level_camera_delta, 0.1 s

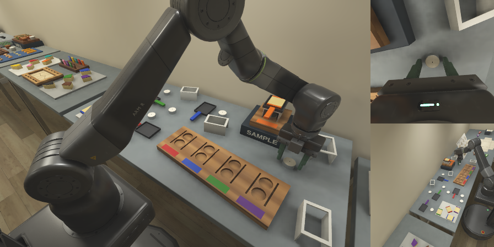R 319 489 394, 0 100 0, 73 0 -69, 54. Base. Camera 512, -3 62 78, 100 5 0

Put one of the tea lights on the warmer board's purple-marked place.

R500501500500500500480 B500500500
